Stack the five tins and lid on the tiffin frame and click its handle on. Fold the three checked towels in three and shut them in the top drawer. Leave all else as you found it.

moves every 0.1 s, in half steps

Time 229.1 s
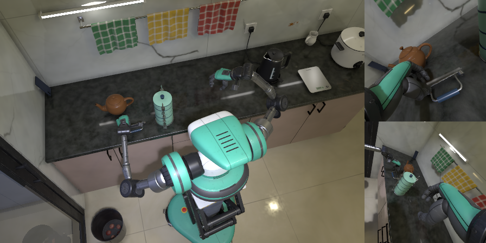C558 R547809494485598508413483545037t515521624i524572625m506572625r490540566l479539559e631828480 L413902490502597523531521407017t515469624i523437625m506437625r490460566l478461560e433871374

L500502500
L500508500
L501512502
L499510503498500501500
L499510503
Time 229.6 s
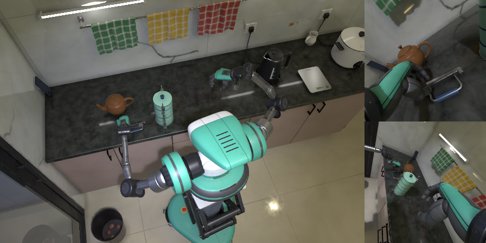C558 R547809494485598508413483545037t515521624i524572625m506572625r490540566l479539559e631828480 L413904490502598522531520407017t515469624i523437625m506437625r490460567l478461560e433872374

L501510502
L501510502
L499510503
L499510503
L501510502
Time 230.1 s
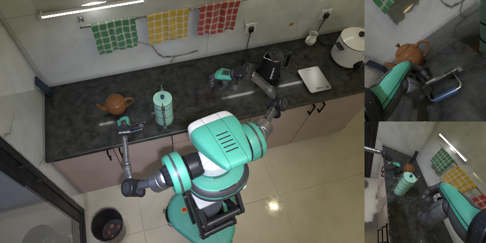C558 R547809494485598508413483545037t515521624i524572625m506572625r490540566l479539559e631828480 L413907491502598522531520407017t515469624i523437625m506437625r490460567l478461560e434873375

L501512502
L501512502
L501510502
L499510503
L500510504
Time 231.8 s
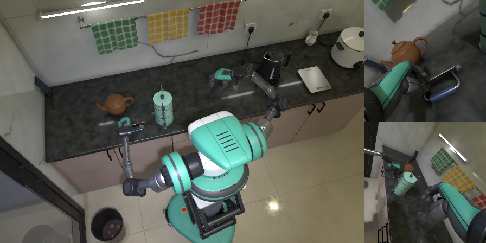C558 R547809494485598508413483545037t515521624i524572625m506572625r490540566l479539559e631828480 L413912492502598522531520407002t515461625i524444625m506444625r490460567l478461560e435874376

Lt500500499m500499500
Lt501487495i499505498m500505497r500500498l501500499
Lt502477490i498509496m499510495r500500497l501500497
Lt503470486i497512494m499513493r500500497
Lt503472487r500500497l501500497
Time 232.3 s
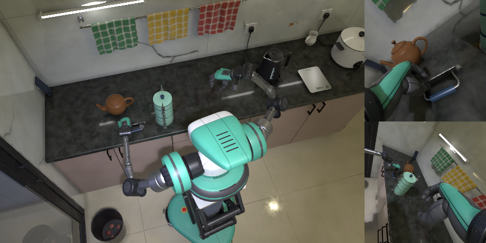C558 R547809494485598508413483545037t515521624i524572625m506572625r490540566l479539559e631828480 L413912492502598522531520407000t515458624i523445625m506445625r490460564l479461557e435874376

Li497513494r500500497
Lr500500497l500500498
Lr500500497l500500498
hold
Lr500499497l500499498
L500498500
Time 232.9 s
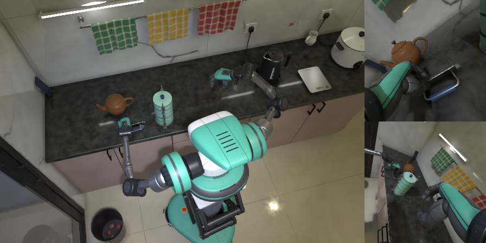C558 R547809494485598508413483545037t515521624i524572625m506572625r490540566l479539559e631828480 L413912492502598522531520407000t515458624i522445625m506445625r490460558l479460553e435874376

L500492500
L500486500r499499498l500499498
L500476500
L500468500
L500460500r500498499l500499499
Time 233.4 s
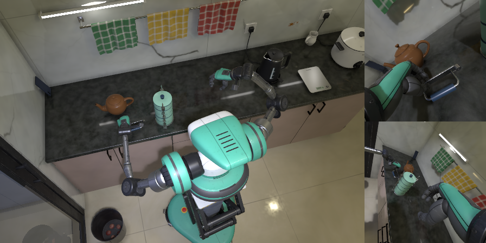C558 R547809494485598508413483545037t515521624i524572625m506572625r490540566l479539559e631828480 L413906492502598522531521407000t515458624i522445625m506445625r490459556l478459551e434873376

L502458499
L502458499500502500500
L500460500
L500466500
L500472500
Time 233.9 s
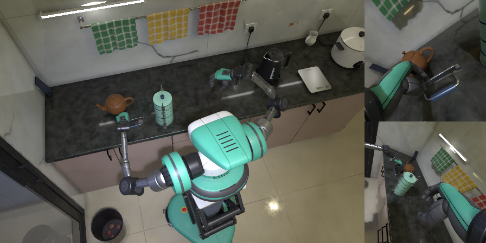C558 R547809494485598508413483545037t515521624i524572625m506572625r490540566l479539559e631828480 L413896492502597522530521407000t515458624i522445625m506445625r490457556l478458550e432870377

L499482498
L500488500
L500494500
hold
hold
L500492500500498496500
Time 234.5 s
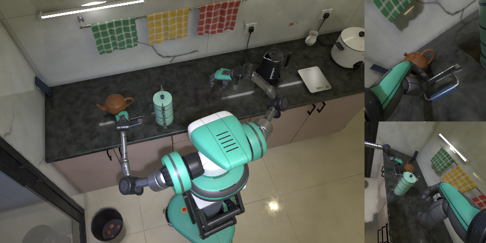C558 R547809494485598508413483545037t515521624i524572625m506572625r490540566l479539559e631828480 L413894492502597522530521407000t515458624i522445625m506445624r490457556l478458550e431869377

L500484500499494494500
L501474502498490492500
L503466501496488488500
L502456504496484484500
L502448504494480480500
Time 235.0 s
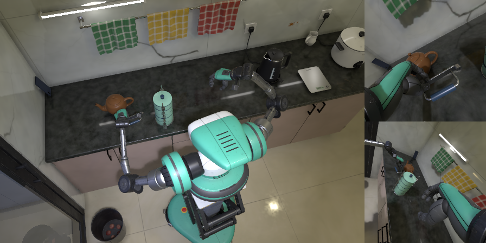C558 R547809494485598508413483545037t515521624i524572625m506572625r490540566l479539559e631828480 L414887493509597521541515410000t515458624i522445625m506445624r490457556l478458550e431868380

L502442504493478479500
L499440503495478478500
L499440503495478478500
L502440504492478477500
L505440504492480477500
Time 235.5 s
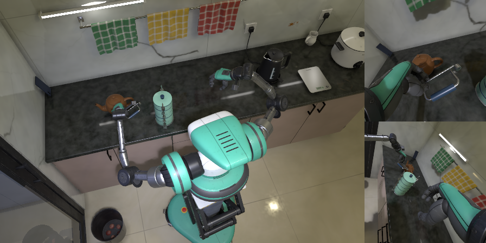C558 R547809494485598508413483545037t515521624i524572625m506572625r490540566l479539559e631828480 L414871494525595519561500420000t515458624i522445625m506445624r490457556l478458550e429864390

L506442503492480477500
L510448502491480478500
L514452502488482477500
L520456503487484475500
L524458503485484476500t503474488
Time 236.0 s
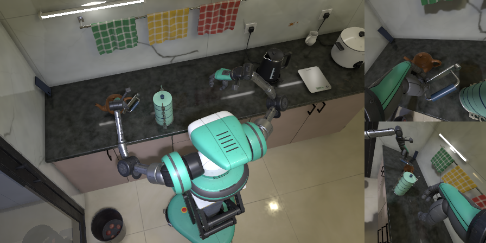C558 R547809494485598508413483545037t515521624i524572625m506572625r490540566l479539559e631828480 L418858494542589516571479433000t515458624i522445625m506445624r490457556l478458550e429858401

L527462504485484476500
L527462504485486476500
L526462502485486476500e500464530
L526460502485486476500e493458522
L525460500485484476500e492456520
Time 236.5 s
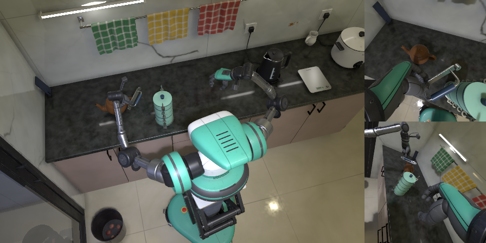C558 R547809495485598508413483545037t515521624i524572625m506572625r490540566l479539559e631828480 L426847495559580512573455448000t515458624i522445625m506445624r490457556l478458550e430849410

L526462502485486476500e497460520
L526462502485486476500e498460517
L526462502485486476500e499462516
L526462502485484476500e498462513
L526464502485484476500e496462505
